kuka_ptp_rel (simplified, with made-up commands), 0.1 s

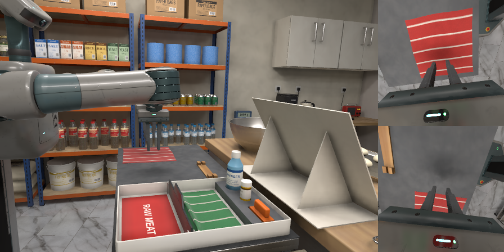R joints 95 -1 -93 97 94 -84 4, 492 151 88, 0 4 -100, -100 -5 0, 32. L joints 111 70 -112 123 -84 81 -36, 481 376 87, 2 -6 -100, -100 -5 -1, 32. Torso joints 654. Base. Camera 443 -930 387, 18 97 -18, 98 -18 3

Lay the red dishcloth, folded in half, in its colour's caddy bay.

R: PTP_REL {A1 -0.16, A2 -1.41, A3 0.09, A4 -1.46, A5 -0.07, A6 -0.08, A7 -0.03}
L: PTP_REL {A1 -0.08, A2 1.10, A3 0.23, A4 -0.95, A5 0.50, A6 0.79, A7 -2.01}
